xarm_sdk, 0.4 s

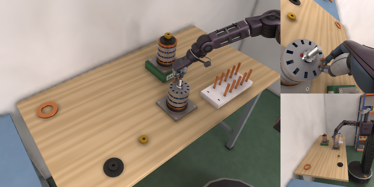R 562 50 154, 4 0 -100, 46 89 2, 0, tips 15 33 105, 16 47 106, 5 37 52, -9 36 47, -18 35 43. Base. Camera 19 681 891, 56 -42 -72, -60 -80 0
arm.set_servo_cartesian([562.1, 49.8, 153.6, 178.6, 2.2, 152.5])
arm.set_gripper_position(0)
arm.move_thumb(14.7, 33.2, 104.7)
arm.move_index(15.6, 46.6, 105.6)
arm.move_middle(5.3, 37.4, 52.4)
arm.move_ring(-8.9, 35.8, 47.3)
arm.move_little(-18.4, 35.3, 43.1)
base.move(0.0, 0.0, 0.0)

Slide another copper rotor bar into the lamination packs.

arm.set_servo_cartesian([562.5, 49.4, 155.1, 178.6, 2.2, 152.5])
arm.set_gripper_position(20)
arm.move_thumb(14.2, 28.4, 104.7)
arm.move_index(15.3, 51.3, 105.7)
arm.move_middle(5.3, 37.5, 52.3)
arm.move_ring(-8.6, 35.5, 47.1)
arm.move_little(-18.1, 35.3, 43.2)
base.move(-0.1, 0.1, 0.0)
